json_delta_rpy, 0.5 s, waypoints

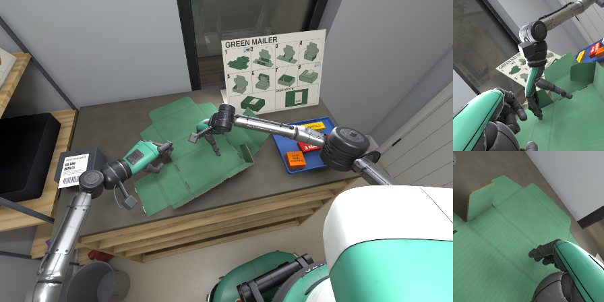R 617 64 38, -10 -4 -99, 95 28 -11, 96, tips 15 -12 123, 21 104 125, 5 107 127, -12 107 121, -28 103 103. L 563 219 108, 25 -47 -85, -40 74 -53, 20, tips 16 -23 107, 17 -71 108, 6 -44 74, -10 -40 66, -22 -39 60. Base. Camera 175 176 679, 51 -21 -84, -38 -93 1

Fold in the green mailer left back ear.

{"right": {"position": {"x": -53.6, "y": -16.0, "z": 73.3}, "rotation": {"roll": 0.1, "pitch": -0.8, "yaw": -1.8}, "thumb": {"thumb_x": -0.2, "thumb_y": 0.0, "thumb_z": 0.2}, "index": {"index_x": 0.7, "index_y": 1.0, "index_z": 0.1}, "middle": {"middle_x": -0.5, "middle_y": -0.9, "middle_z": -0.8}, "ring": {"ring_x": 0.1, "ring_y": 0.2, "ring_z": 0.1}, "little": {"little_x": -0.1, "little_y": 0.7, "little_z": -1.0}}, "left": {"position": {"x": -0.8, "y": -0.1, "z": 0.5}, "thumb": {"thumb_x": 0.0, "thumb_y": 0.1, "thumb_z": 0.0}, "index": {"index_x": -0.1, "index_y": -0.1, "index_z": 0.0}, "middle": {"middle_x": 0.0, "middle_y": 0.1, "middle_z": -0.4}, "ring": {"ring_x": -0.1, "ring_y": -0.1, "ring_z": 0.1}, "little": {"little_x": 0.2, "little_y": 0.1, "little_z": 0.0}}}
